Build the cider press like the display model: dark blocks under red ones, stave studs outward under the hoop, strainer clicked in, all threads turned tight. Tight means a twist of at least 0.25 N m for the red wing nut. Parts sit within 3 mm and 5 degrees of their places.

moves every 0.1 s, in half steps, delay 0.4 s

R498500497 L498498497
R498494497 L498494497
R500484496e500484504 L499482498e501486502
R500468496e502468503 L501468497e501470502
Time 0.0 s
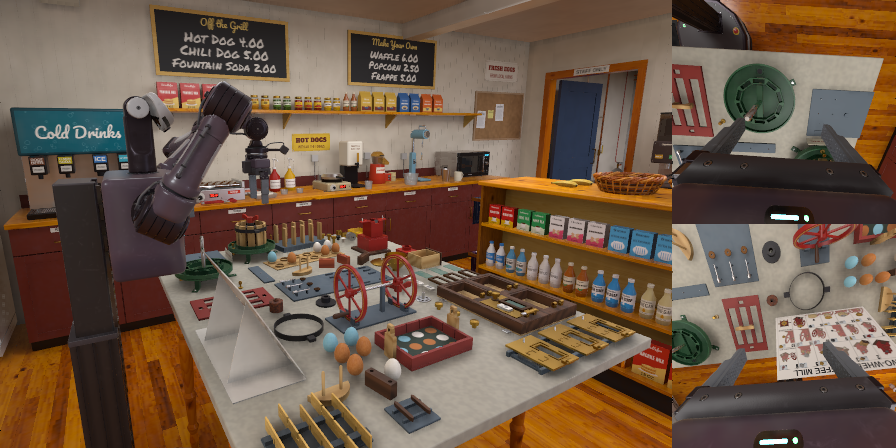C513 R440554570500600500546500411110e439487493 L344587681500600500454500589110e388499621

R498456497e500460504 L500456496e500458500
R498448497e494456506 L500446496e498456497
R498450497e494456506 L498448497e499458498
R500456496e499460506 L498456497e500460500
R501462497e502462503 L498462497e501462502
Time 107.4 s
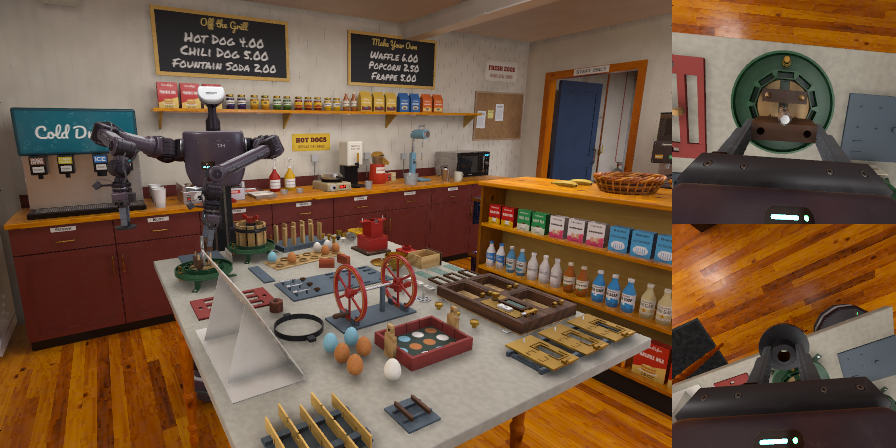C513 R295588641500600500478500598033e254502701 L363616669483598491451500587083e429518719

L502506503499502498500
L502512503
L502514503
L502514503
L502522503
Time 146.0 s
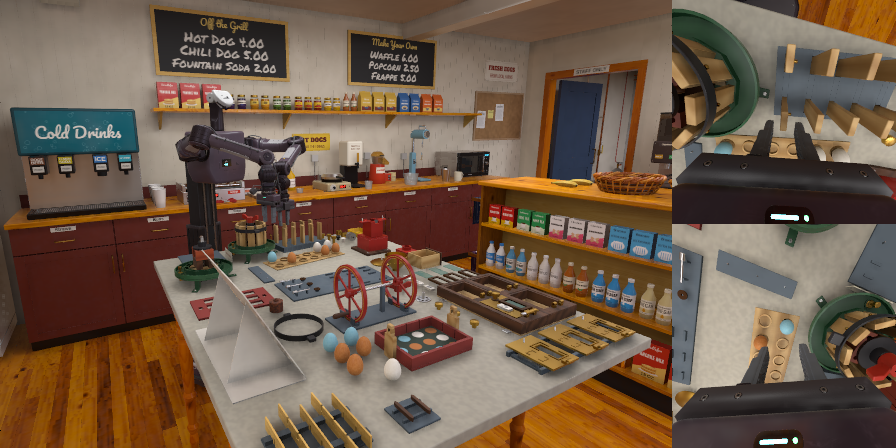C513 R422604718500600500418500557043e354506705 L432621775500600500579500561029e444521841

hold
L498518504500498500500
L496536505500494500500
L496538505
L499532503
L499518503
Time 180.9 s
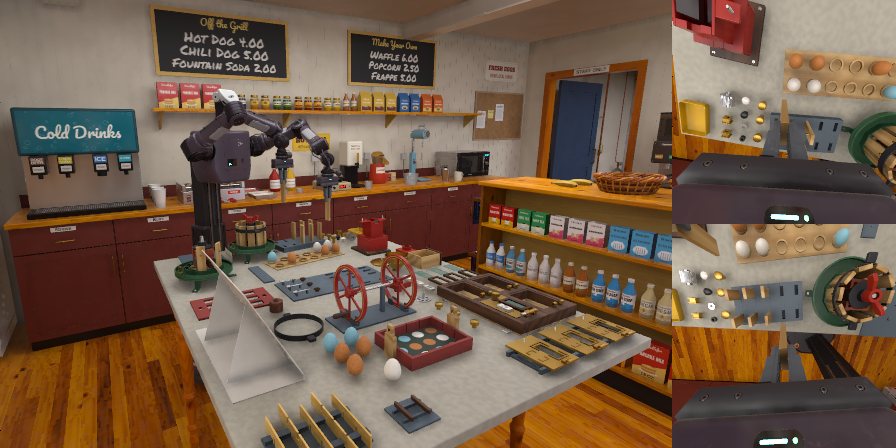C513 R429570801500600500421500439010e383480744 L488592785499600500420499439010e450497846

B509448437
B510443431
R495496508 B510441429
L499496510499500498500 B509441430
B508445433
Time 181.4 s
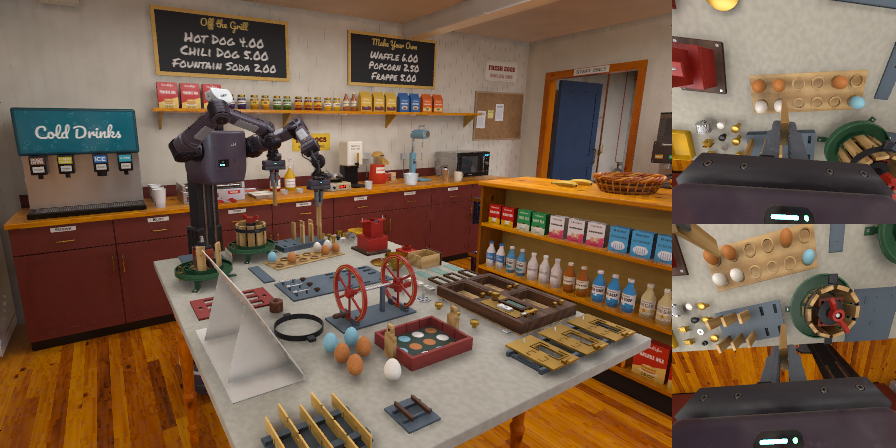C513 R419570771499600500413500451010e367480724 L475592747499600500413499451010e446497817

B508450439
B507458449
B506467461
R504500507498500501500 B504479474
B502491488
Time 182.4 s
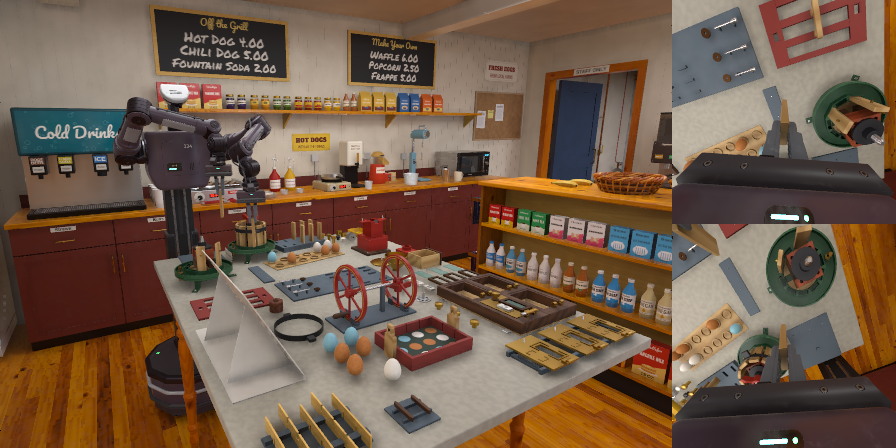C513 R372569705500600500401500487010e306480680 L416591661501600500401501487010e414497734

hold
hold
hold
hold
R498498482500510500500 L518498515
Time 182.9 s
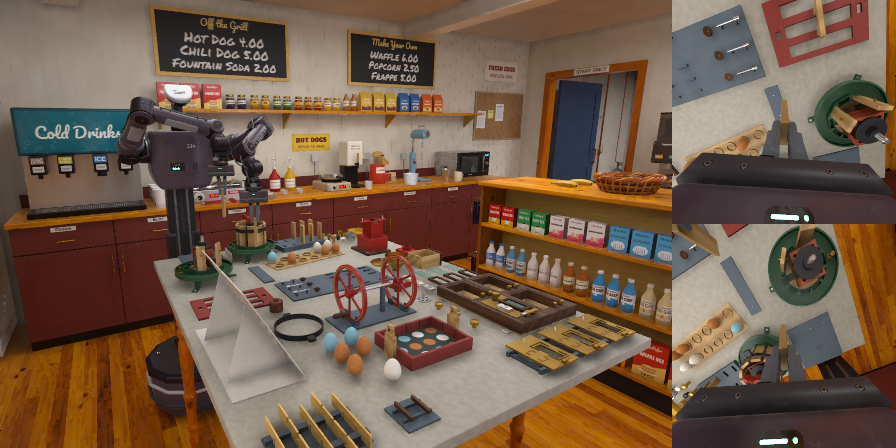C513 R373570705500600500401500486010e306480679 L417592661500600500401500487010e414497734

R494498457500522500500 L537498526
R493500431500532500500e481500484 L557498535e528514527
R493500413500542500500e478494488 L567498541
R495498397500552500500 L557500540
R496498390499556498500 L538498528
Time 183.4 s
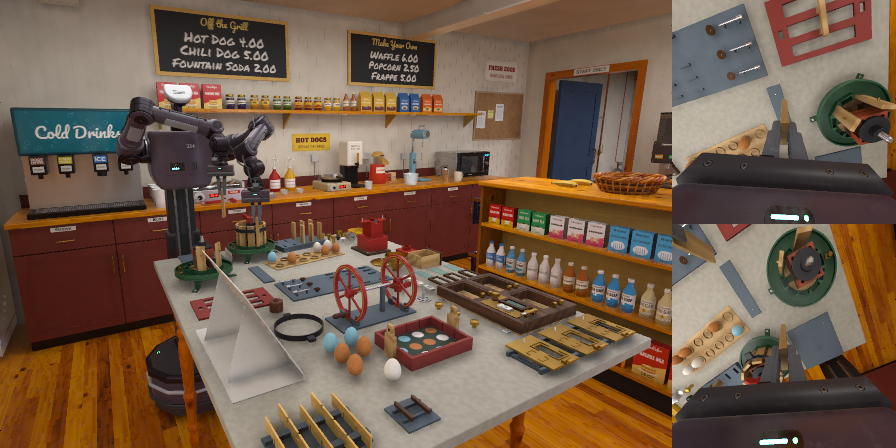C513 R373569703499600500400499492010e305480679 L420592664500600500401500487010e414497735

R492504388499556498500 L516498514
R490514389500554500500 L500496504
R492534406500546500500 L496496500
R495556428499536498500
R496572455497524499500
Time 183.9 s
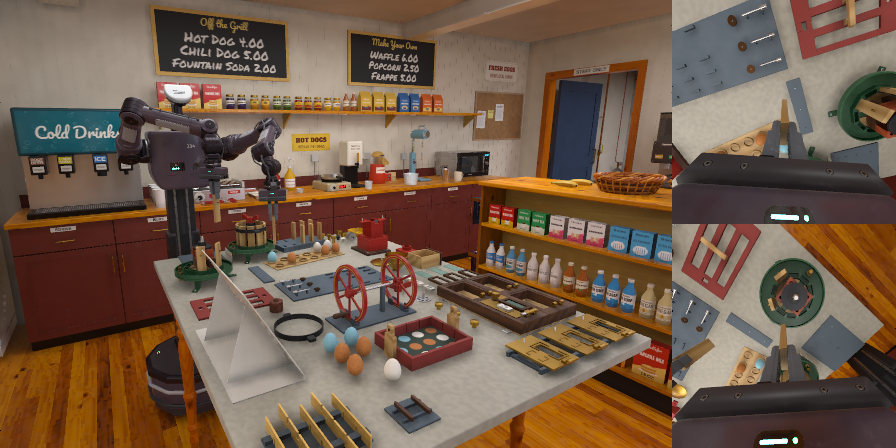C513 R373570676500600500407500537010e299481674 L435592672500600500401500487010e421499743

R496580479498512501500
R497584495500504500500
R497584502
R497580502499500498500
R496576500
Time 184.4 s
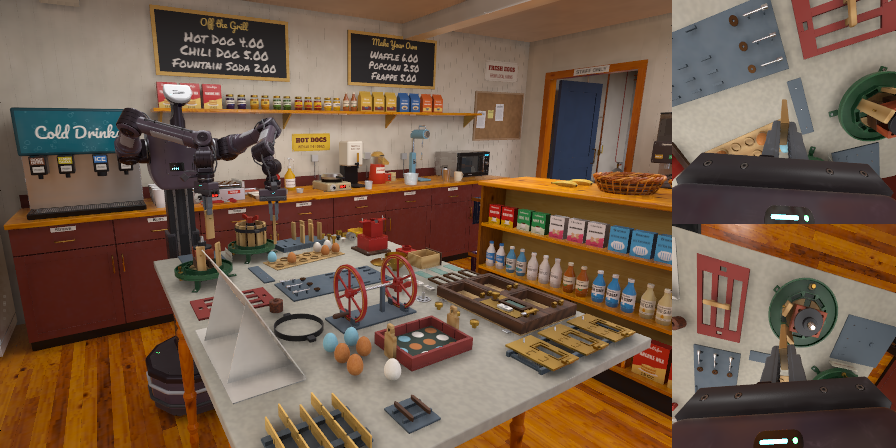C513 R372584655499600501425499566010e300491667 L435592672500600500401500487010e422498744

R497562502
R497544502
R497520502
hold
hold
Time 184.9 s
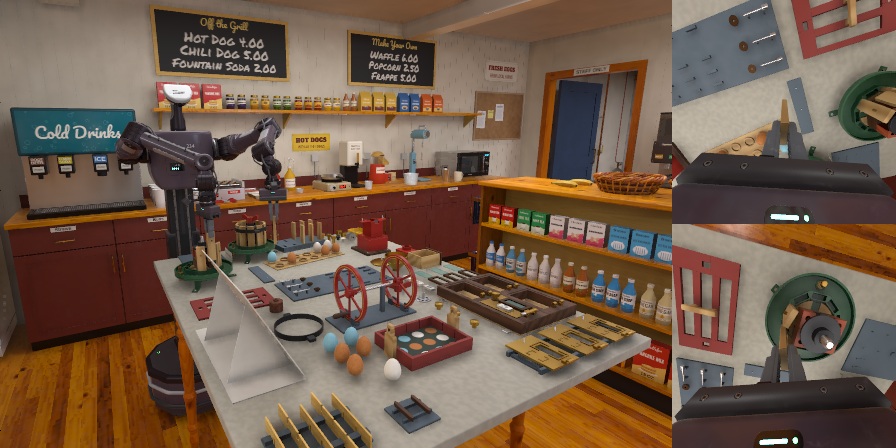C513 R372607655499600501426499567010e304504664 L435592672500600500401500487010e422498744

hold
hold
hold
hold
R497498499 L496498500
hold
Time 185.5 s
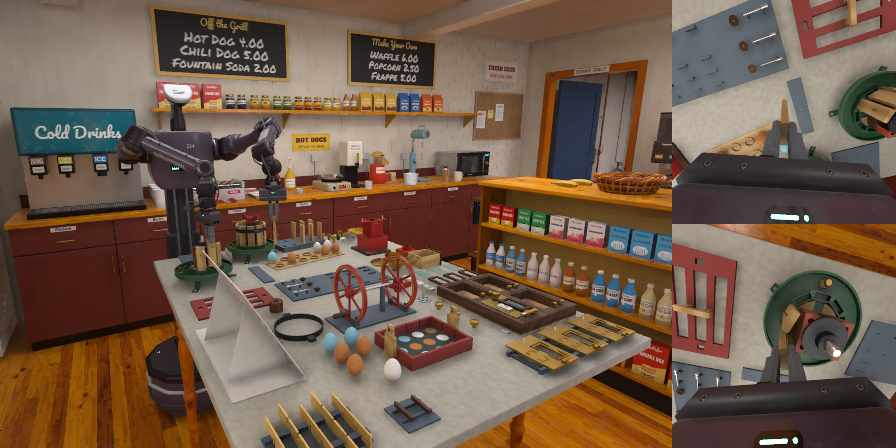C513 R372611655500600500426499567010e304507664 L435592672500600500401500487010e422498744

R496498500
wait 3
R494506501
R492514502
R494516501
R496514500
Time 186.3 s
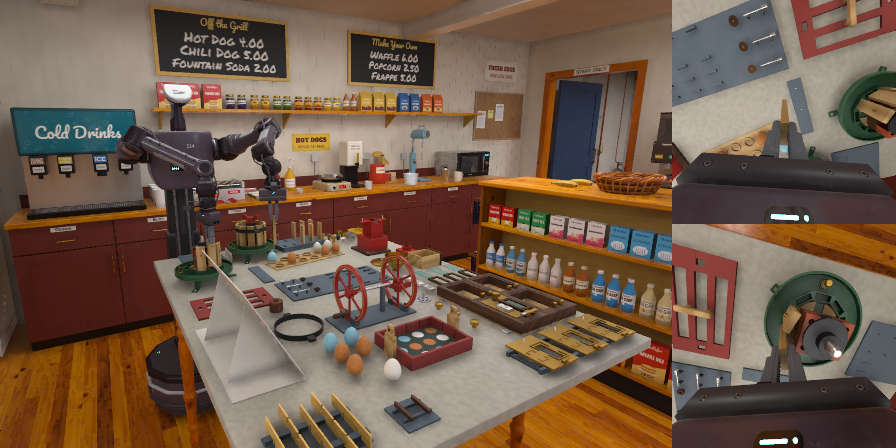C513 R372611655499600500426499567010e305507664 L435592672500600500401500487010e422498743

R497516502
R497520502
R497520502
R497514502
R496506500
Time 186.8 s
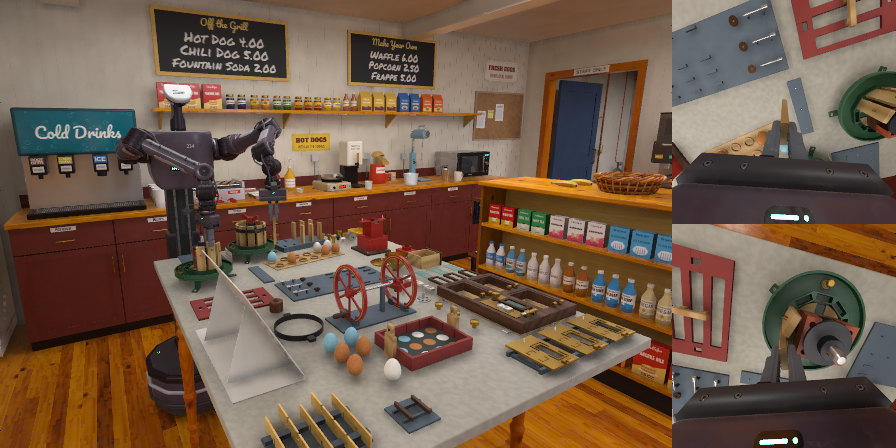C513 R371615654499600500426499567010e305509664 L435592672500600500401500487010e422498743

hold
hold
hold
R496502500500500500510
R496502500500500500508
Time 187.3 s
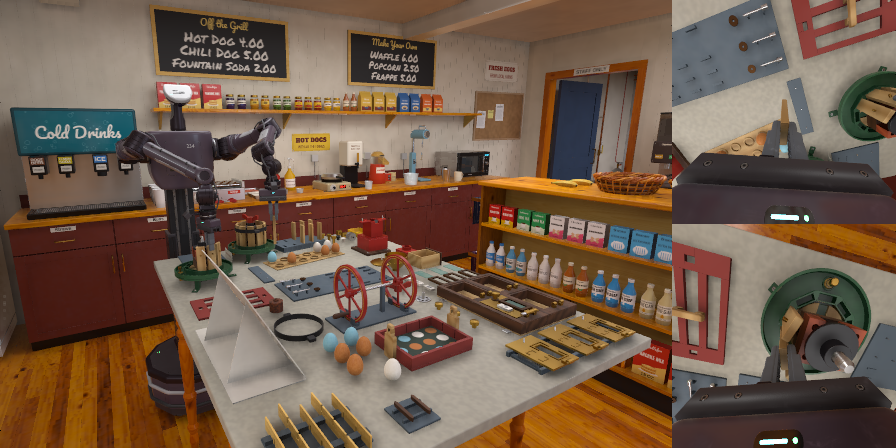C513 R371618655500600500426499567010e306512664 L435592672500600500401500487010e422498743

hold
hold
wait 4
R497484502
R496460500
R487440494500502500500
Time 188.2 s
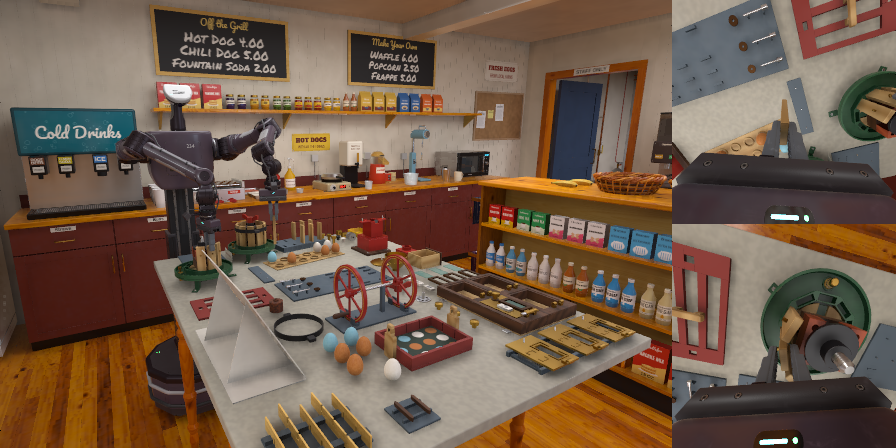C513 R371619655499600500426499567018e306512664 L435592672500600500401500487010e421498743

R473428484
R452436464500504500500 L483498503500496500500
R431456442 L463498504500486500500
R414478429502504499500 L435498509500474500500
R408492423500506500500 L411498515500464500500
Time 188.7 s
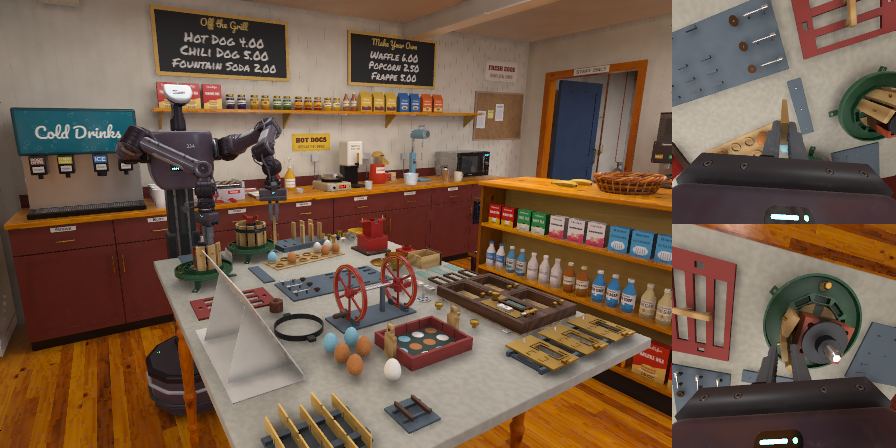C513 R370610654500600500426499568018e303508663 L435592672500600500401500487010e422498743

R405498422500508500500 L391498518500456500500
R406498424500506500500e439508481 L381498520500450500500
R406500424500506500500e439522481 L379498521501448502500e491504482
R404500421498506501500e447520486 L376500520501446502500e480492472
R407500421498506501500 L375502518501446502500e476496465
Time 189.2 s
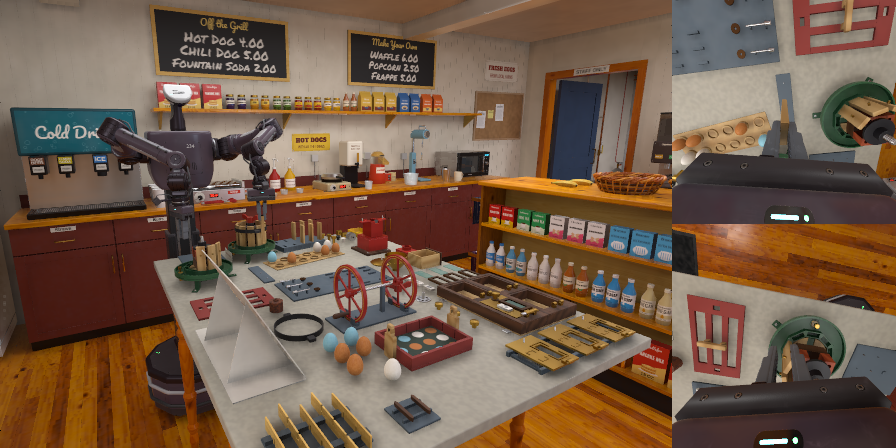C513 R349601636500600500430500571018e286500657 L419592674500600500406500465010e423499746

R407498421500506500500 L378504519501448502500e470496460
R412504425500506500500 L391516518501452502500e465498455
R417514431498506501500 L411536515500460500500e470514455
R433534445498504501500 L436554514500472500500
R456552464498504501500 L463562509501482502500
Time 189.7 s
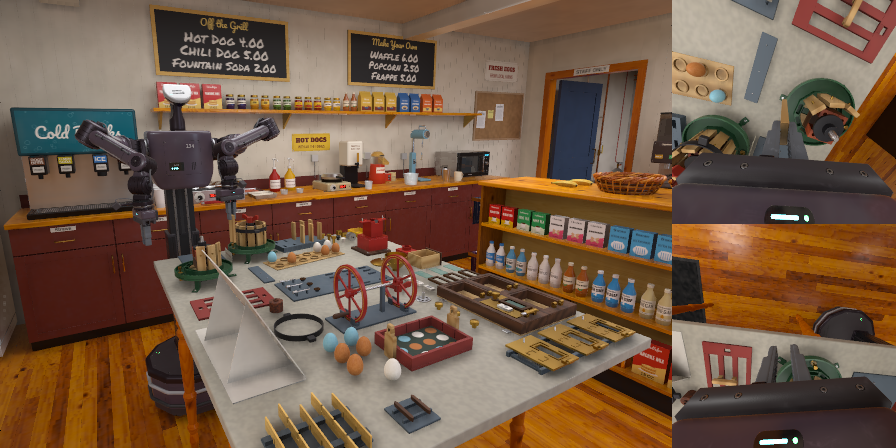C513 R324602613500600500434500575018e267502653 L385592679500600500434500425010e421498742

R477556481 L484560505499490503500
R492548495 L496550505
R499530503 L499532506
L499512506
hold
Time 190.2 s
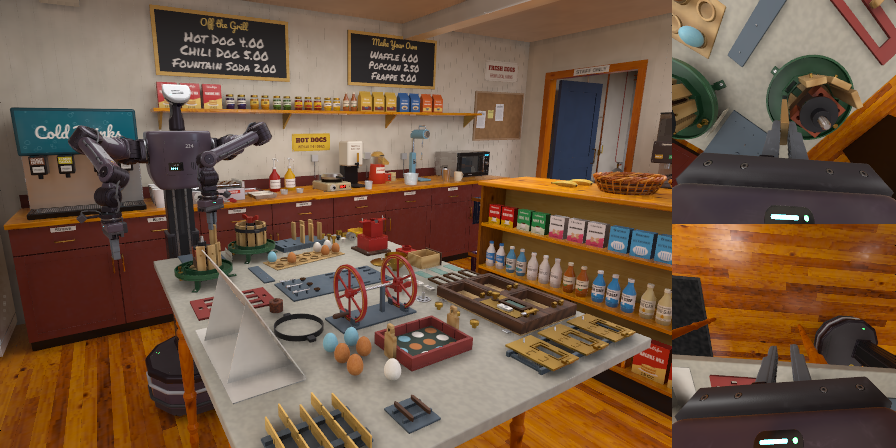C513 R305611598500600500437500578018e262507652 L366605682499600501458501409010e414503731

R499496503
hold
hold
hold
R500498504
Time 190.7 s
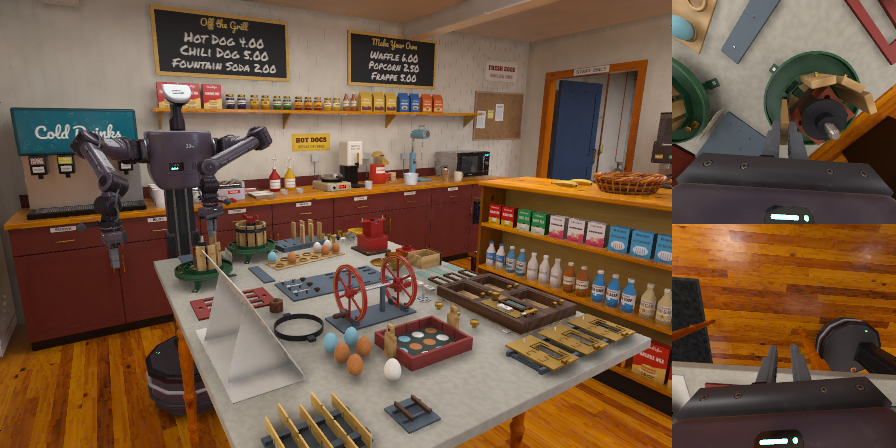C513 R305616597500600500437500578018e263512651 L366611682499600500459500409010e413508729

hold
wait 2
R501496506 L505500504
hold
hold
R500498504
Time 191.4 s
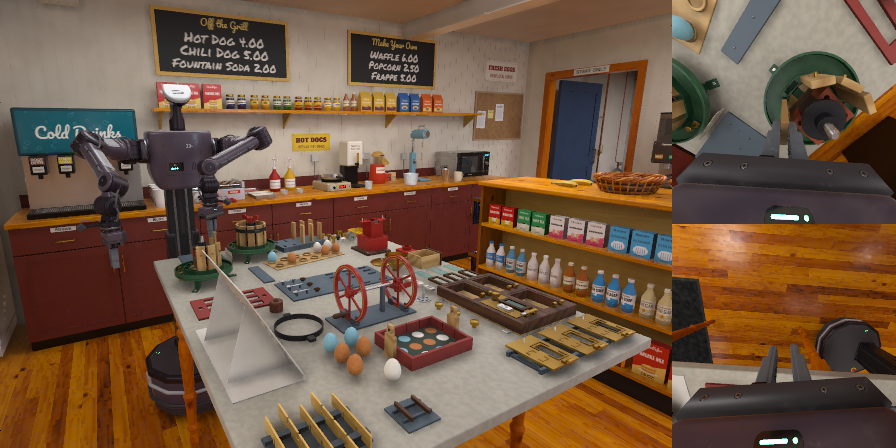C513 R305617597500600500437500578018e263512651 L366611682499600500459500409010e413508729

hold
hold
L499504503
L501512502
L501514502
L499514503
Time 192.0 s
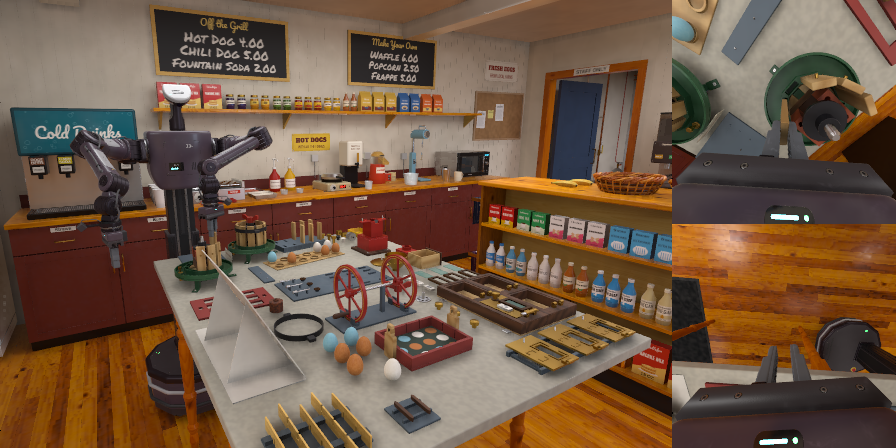C513 R305616597500600500437500578018e263512651 L367611682499600500459500409010e414508730

L499518503
L500522504
L500518504
L501514502
L501508502
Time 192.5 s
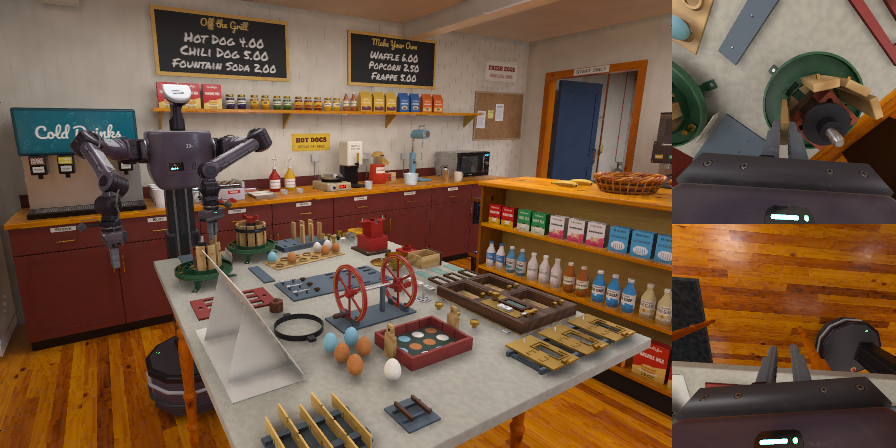C513 R305617597500600500437500578018e263512651 L366614682499600500459500409010e413510729

hold
L500500504
hold
L500500504500500500510
L500500504500500500508
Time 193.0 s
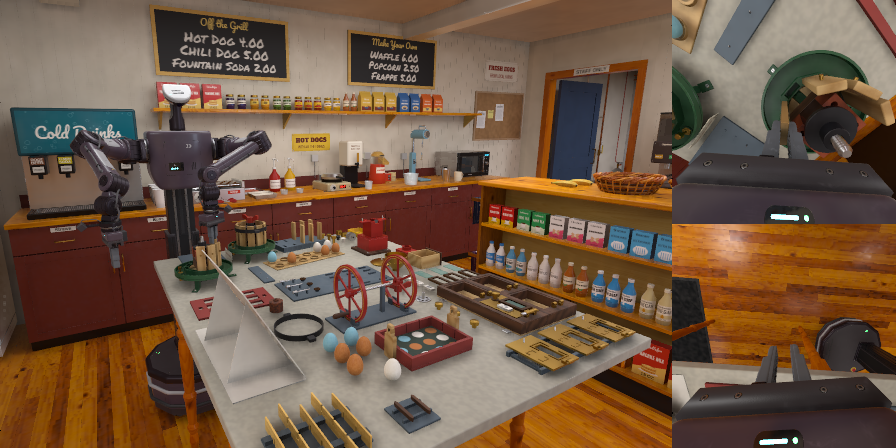C513 R305616597500600500437500578018e263512651 L366618682499600500459500409010e413513728

hold
hold
L501498502
L501482502
L499464503e497476502
L500450504
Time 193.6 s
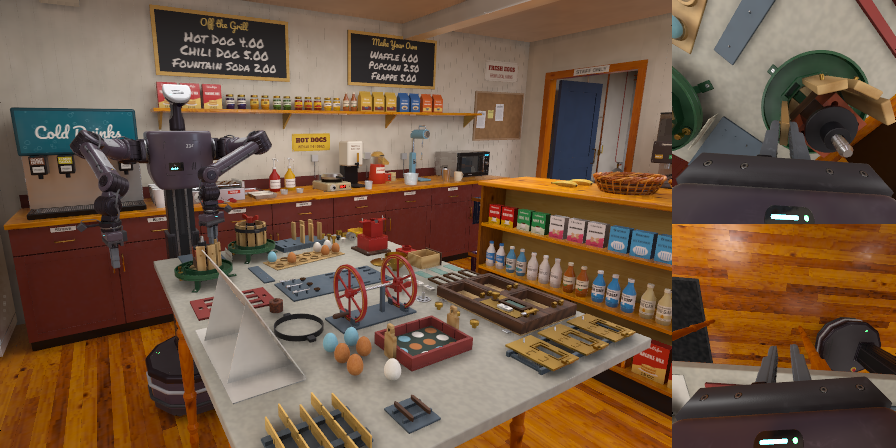C513 R305617597500600500437500578018e263512651 L366619682499600500459500409020e413513728

L500442504
L501448502
L499462503
L500480504
hold
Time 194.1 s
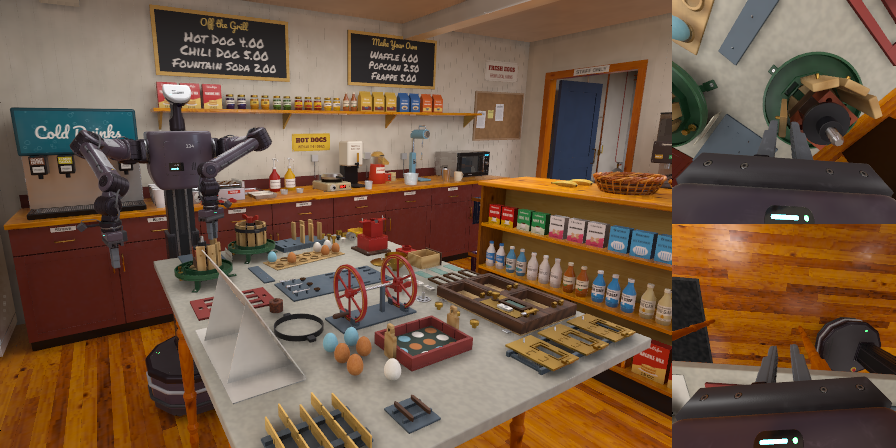C513 R305617597500600500437500578018e263512651 L366612682499600500459500409018e413508729

hold
L501500502
B499505505
B498515514
R504496507500500500500 B496526526
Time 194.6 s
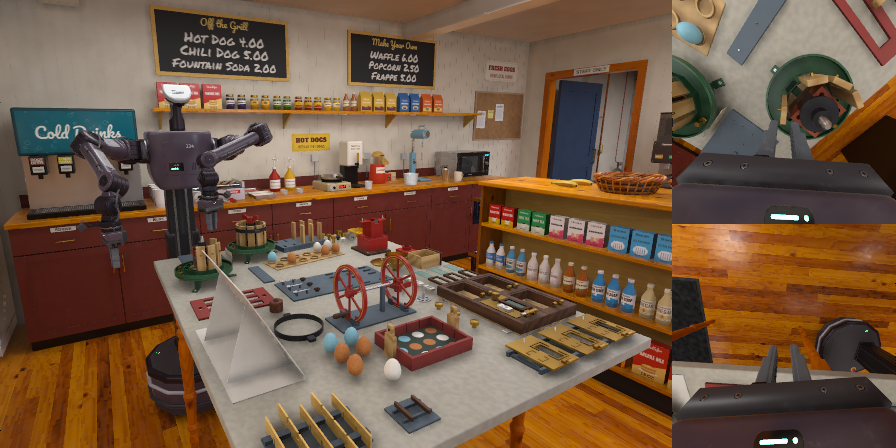C513 R305617597500600500437500578018e263512651 L366604682499600500459500409018e414504731

R511492510 B494537537
B492546546
B491553552
L499498506500500500500 B490558557
B489561561
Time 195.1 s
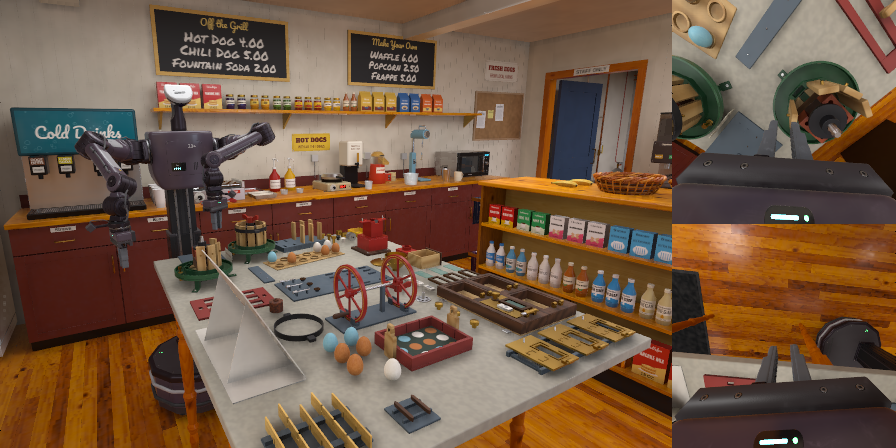C513 R315617600501600500434500575018e273512653 L373604687500600501462500407018e420504740

B488561562
B488560562
B489558559
B490553553
B492546546
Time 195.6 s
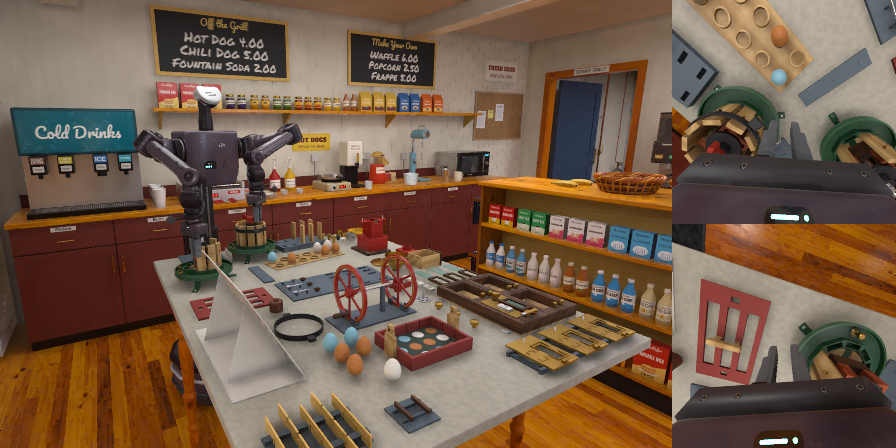C513 R373616628500600500420500560018e319511670 L412604725499600500482500402018e446504784

L496498498 B494537538
B495527528
B497516516
hold
hold
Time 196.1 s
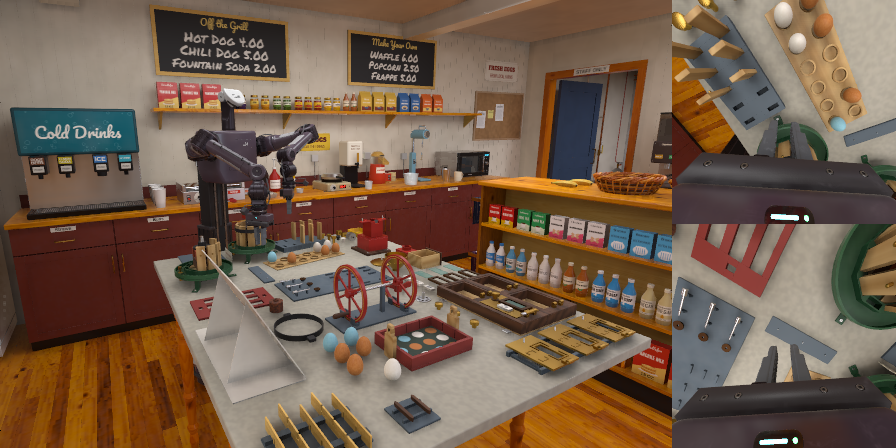C513 R425616669500600500409500542018e362512697 L442604772499600500504500400018e462504836

hold
hold
hold
hold
hold
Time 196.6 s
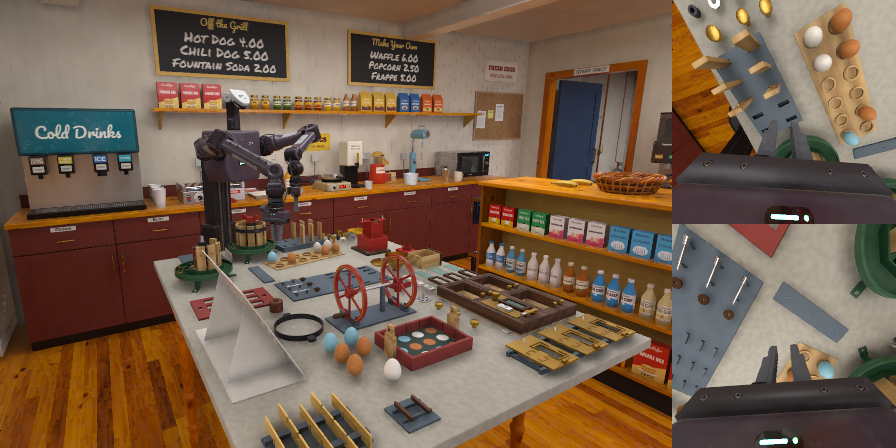C513 R436616680500600500407500537018e372512705 L447604784499600500509500400018e464504849

hold
hold
R498498501 L501506506500514500511
L506516513500532500500
L511524517500550500500
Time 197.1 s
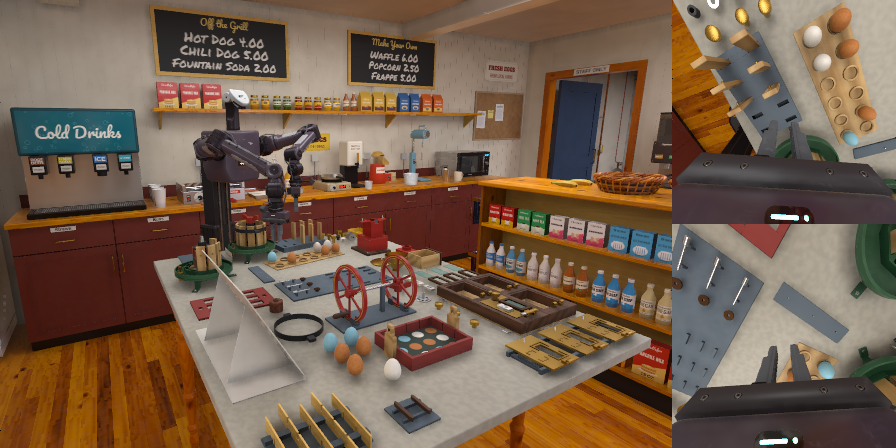C513 R436616680500600500407500536018e373512705 L447604784499600500509500400018e464504850

L513532520499564498500
L516538523497574499500
R498498504 L517540524500580500500e500500500
L514536522500574500500e498498492
L512532519499562498500e499500494
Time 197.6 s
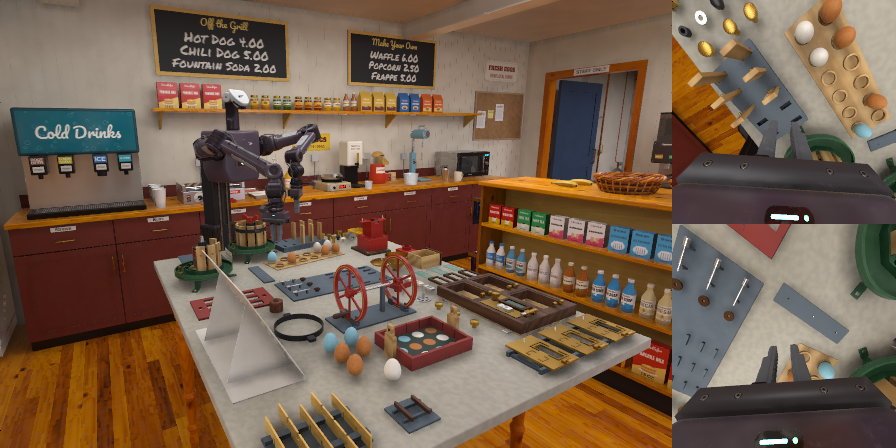C513 R436616679500600500407500537018e373512705 L448607785499600500487500401018e464504850

L508528514499542498500
L504524510500522500500
L501514506500508500500
hold
hold
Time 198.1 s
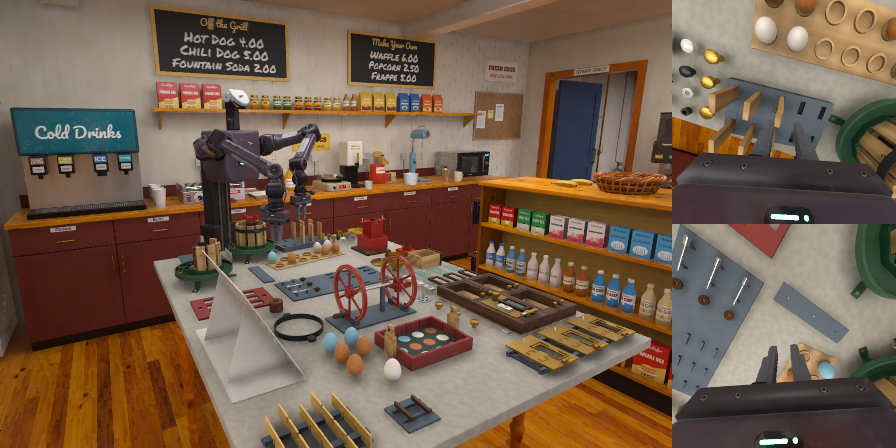C513 R436616680500600500407500537018e373512705 L453617790500600500427500431029e464504850

L497498502
hold
hold
hold
L499516506
L498534508498502501500
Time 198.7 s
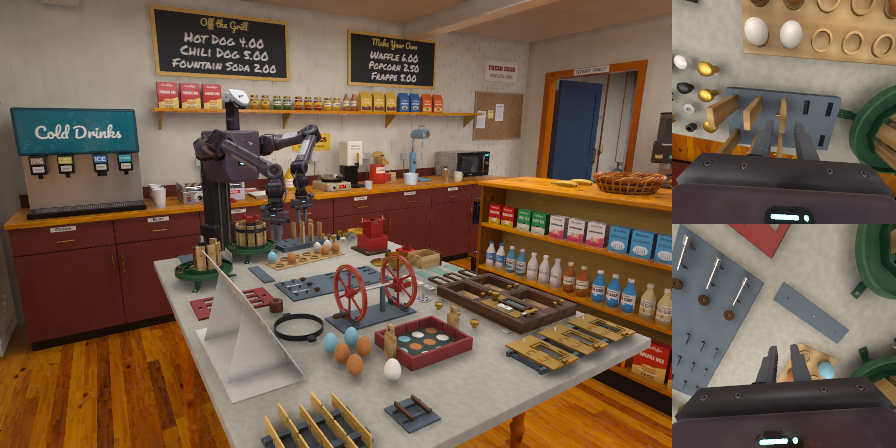C513 R436616680500600500407500537018e373512705 L454621791500600500421500439029e464506850

L498538508e506536499
L500532504e506544499
L499518503e503530498
L499504503
hold
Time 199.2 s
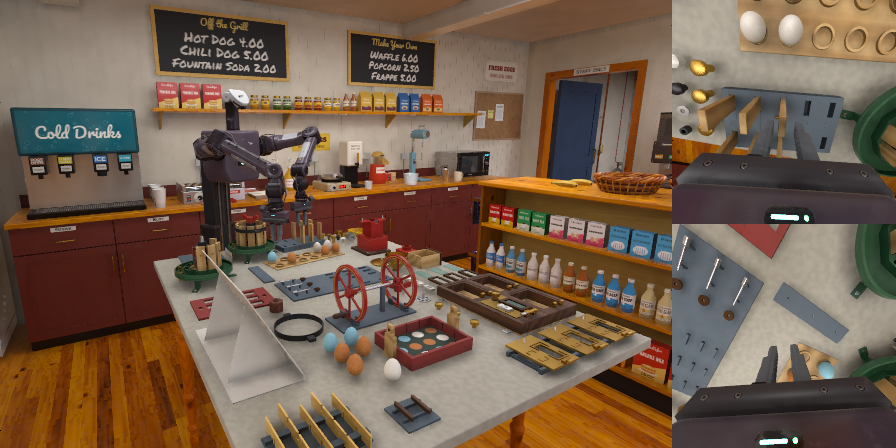C513 R436616680500600500407500537018e373512705 L453626792500600500420500440029e465508849

L498498504500500500471
hold
hold
hold
hold
hold
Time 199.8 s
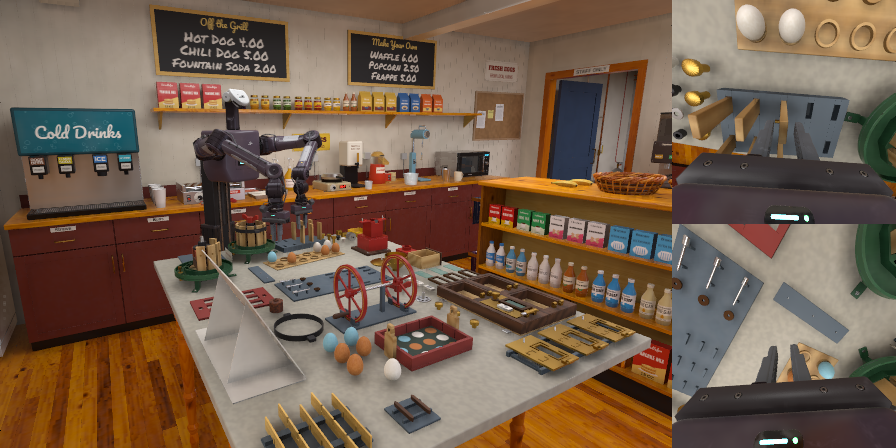C513 R436616680500600500407500537018e373511705 L453629792500600500420500440029e466513850

hold
hold
R499498524500494500511 L498474501
R499498552500488500500 L498444501
R500496580500484500500 L499414503
R498496600500480500500 L502394503
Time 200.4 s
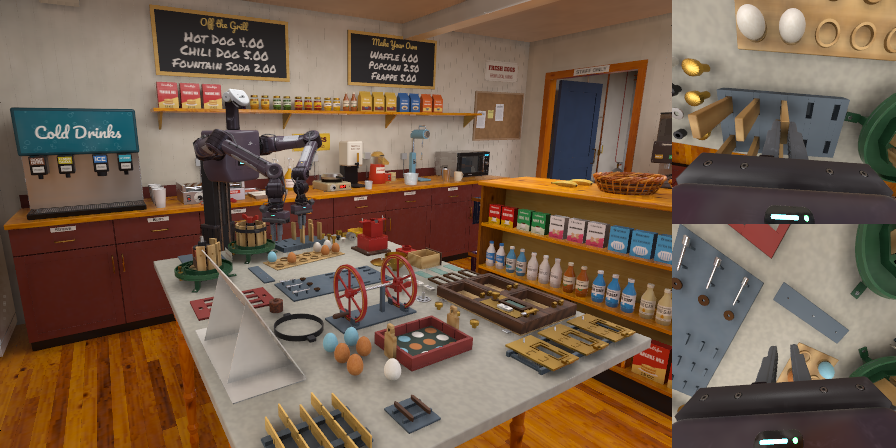C513 R436616680500600500407500537018e373511705 L453629792500600500420500440010e466513850

R500496615499476498500 L517386504
R502498621500472500500 L537392503e485442526
R504500620500472500500 L569418502e485456518
R504500620500474500500 L599446500
R502500621501474502500 L617472499
